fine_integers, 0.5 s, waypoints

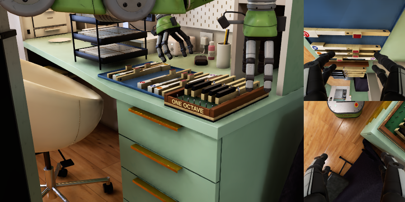R 553 94 176, 0 0 -100, 0 100 0, 126, tips 18 -74 147, 18 74 147, -18 74 147, -18 -74 147. L 311 594 108, 37 -28 -89, 61 80 0, 95, tips 19 55 146, 18 -56 147, -18 -56 147, -18 56 147. Base. Camera 472 -701 407, -19 92 -35, 98 19 -3
55341,9439,17621,-1,-31398,21,12610,1842,-7383,14668,1842,7364,14674,-1842,7364,14674,-1842,-7364,14674,31116,59378,10768,8584,25369,-2057,9502,1866,5550,14647,1842,-5552,14673,-1842,-5558,14680,-1842,5565,14682,0,0,0

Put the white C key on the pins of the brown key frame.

55346,9392,17618,-8,-31400,10,12610,1842,-7381,14668,1842,7362,14674,-1842,7362,14674,-1842,-7362,14674,29949,61095,9106,8607,25456,-2050,9536,1865,5626,14642,1842,-5591,14705,-1842,-5544,14659,-1842,5551,14661,2,17,-4
